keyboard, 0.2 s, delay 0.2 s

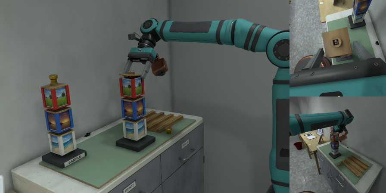R -56 207 1137, -38 76 -53, -81 0 59, 86. Camera 520, -1 26 97, 100 6 0

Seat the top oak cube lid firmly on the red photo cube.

-
